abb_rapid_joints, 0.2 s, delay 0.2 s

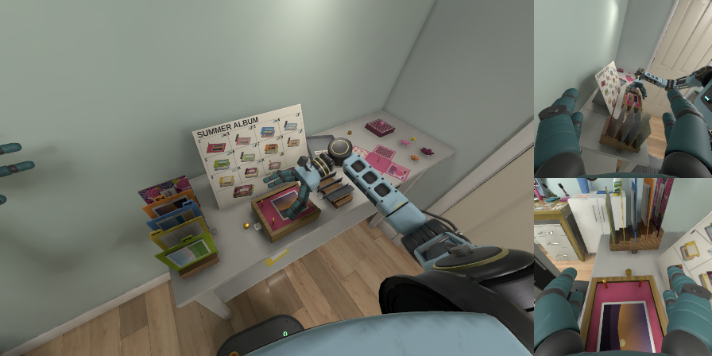R joints 15 42 -12 94 107 -90 11, 430 -177 118, -11 89 -45, 99 12 -1, 112, tips 19 -68 129, 19 66 130, -19 66 130, -19 -67 130. L joints 28 46 15 90 -58 96 -128, 474 303 363, 22 -97 -15, -93 -25 26, 112, tips 19 66 131, 19 -66 131, -19 -66 131, -19 66 131. Torso joints 693. Base. Head -20 49. Camera 127 -26 591, 62 -23 -75, -34 -94 0
T_ROB_R: MoveAbsJ [15.2,42.0,-12.3,93.7,107.0,-90.1,11.2], vmax, fine, tool0;
T_ROB_R: g_MoveTo 111.7;
T_ROB_R: Set_thumb [18.6,-67.9,129.4];
T_ROB_R: Set_index [18.6,66.2,130.1];
T_ROB_R: Set_middle [-18.6,66.2,130.3];
T_ROB_R: Set_ring [-18.6,-66.5,130.0];
T_ROB_L: MoveAbsJ [27.5,45.9,15.2,89.6,-57.6,96.0,-127.9], vmax, fine, tool0;
T_ROB_L: g_MoveTo 111.7;
T_ROB_L: Set_thumb [18.6,66.1,131.0];
T_ROB_L: Set_index [18.6,-66.1,131.0];
T_ROB_L: Set_middle [-18.6,-66.1,131.0];
T_ROB_L: Set_ring [-18.6,66.2,131.0];
Set_torso [693.2];
Set_base [0.0,0.0,0.0];
Set_head [-20.1,48.7];

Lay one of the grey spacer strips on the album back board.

T_ROB_R: MoveAbsJ [2.7,50.4,-2.3,102.4,105.4,-81.1,22.9], vmax, fine, tool0;
T_ROB_R: Set_thumb [18.6,-72.5,127.7];
T_ROB_R: Set_index [18.6,71.7,128.2];
T_ROB_R: Set_middle [-18.6,71.8,128.4];
T_ROB_R: Set_ring [-18.6,-72.6,128.0];
T_ROB_L: MoveAbsJ [27.6,45.9,15.1,89.5,-57.6,96.0,-128.0], vmax, fine, tool0;
